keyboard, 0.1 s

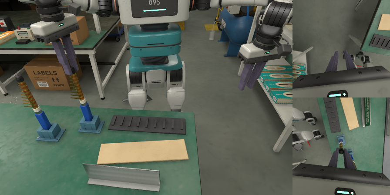R -277 299 561, 0 100 0, -45 0 -89, 20. L 351 413 574, -3 99 10, -98 0 -22, 26. Base. Camera 590, -4 62 79, 100 6 0

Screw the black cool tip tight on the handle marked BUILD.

R> e12 x6
